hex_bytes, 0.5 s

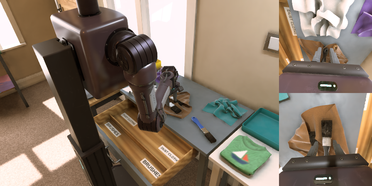R 114 769 935, 6 100 5, -79 8 -61, 50. L 7 726 1062, 19 98 -8, 79 -10 61, 28. Base. Camera 1613, -6 59 80, 100 10 0

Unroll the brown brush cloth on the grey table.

7F581F91F7218077EA8C3800800800800800800BF2800800800
